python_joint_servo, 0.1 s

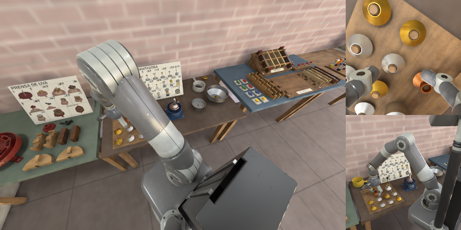R joints -17 29 -8 108 -8 49 -12, 573 94 103, 2 0 -100, 100 9 2, 64, tips 0 -49 176, 30 123 158, 0 38 178, -30 123 159. Torso joints 700. Base. Camera -4 109 792, 45 -39 -80, -65 -76 0
arm.servo_j([-0.293, 0.499, -0.133, 1.893, -0.138, 0.857, -0.203])
arm.gripper.move(0.064)
arm.move_thumb(0.000, -0.049, 0.176)
arm.move_index(0.030, 0.123, 0.158)
arm.move_middle(0.000, 0.038, 0.178)
arm.move_ring(-0.030, 0.123, 0.159)
torso.move(0.700)
base.move(0.000, 0.000, 0.000)

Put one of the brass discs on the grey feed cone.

arm.servo_j([-0.351, 0.564, -0.130, 1.840, -0.118, 0.835, -0.143])
arm.gripper.move(0.063)
arm.move_thumb(0.000, -0.045, 0.176)
arm.move_index(0.030, 0.125, 0.156)
arm.move_middle(0.000, 0.042, 0.178)
arm.move_ring(-0.030, 0.125, 0.157)
